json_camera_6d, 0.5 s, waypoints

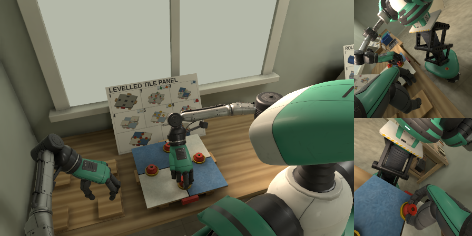R 30 220 899, 1 79 61, 22 60 -77, 27, tips 15 23 124, 24 62 125, 6 67 125, -10 40 66, -22 39 60. L -228 235 758, -1 80 60, -99 8 -11, 42, tips 15 -18 124, 24 -75 126, 6 -75 125, -10 -40 66, -21 -39 60. Base. Camera 798, 0 -80 -60
{"right": {"position": [0.030, 0.220, 0.899], "rotation": [0.976, -0.142, 0.167, 0.219, 0.598, -0.771], "gripper": 0.027, "thumb": [0.015, 0.023, 0.124], "index": [0.024, 0.062, 0.125], "middle": [0.006, 0.067, 0.125], "ring": [-0.010, 0.040, 0.066], "little": [-0.022, 0.039, 0.060]}, "left": {"position": [-0.228, 0.235, 0.758], "rotation": [0.136, 0.598, -0.790, -0.991, 0.076, -0.113], "gripper": 0.042, "thumb": [0.015, -0.018, 0.124], "index": [0.024, -0.075, 0.126], "middle": [0.006, -0.075, 0.125], "ring": [-0.010, -0.040, 0.066], "little": [-0.021, -0.039, 0.060]}, "base": [0.000, 0.000, 0.000]}

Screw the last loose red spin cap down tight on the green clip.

{"right": {"position": [0.028, 0.220, 0.900], "rotation": [0.676, 0.442, -0.589, -0.737, 0.416, -0.533], "gripper": 0.011, "thumb": [0.016, 0.034, 0.122], "index": [0.023, 0.057, 0.124], "middle": [0.006, 0.060, 0.123], "ring": [-0.010, 0.040, 0.061], "little": [-0.021, 0.039, 0.056]}, "left": {"position": [-0.228, 0.235, 0.758], "rotation": [0.136, 0.598, -0.790, -0.991, 0.076, -0.113], "gripper": 0.041, "thumb": [0.014, -0.018, 0.124], "index": [0.024, -0.075, 0.126], "middle": [0.006, -0.075, 0.125], "ring": [-0.010, -0.041, 0.066], "little": [-0.021, -0.039, 0.060]}, "base": [0.000, 0.000, 0.000]}
